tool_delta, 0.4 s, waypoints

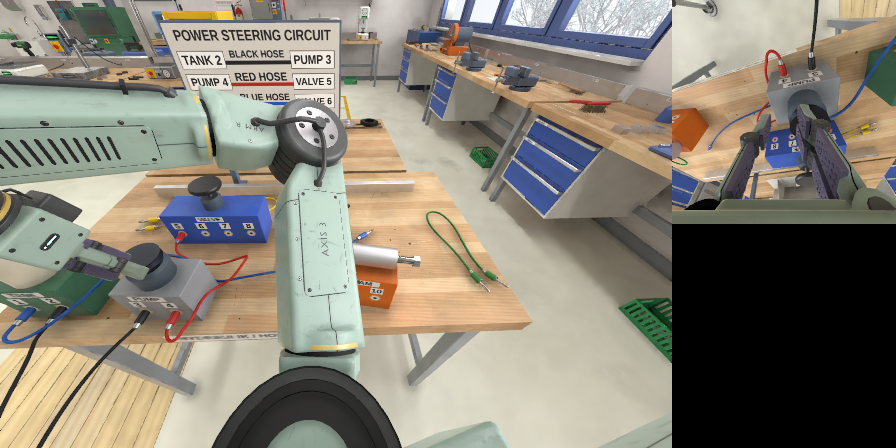R -330 290 203, 7 95 31, -97 -1 26, 33. Base. Head -16 44. Camera 501, 0 69 72, 100 0 0

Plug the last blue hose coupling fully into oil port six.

R399391563507510525500 B500500500
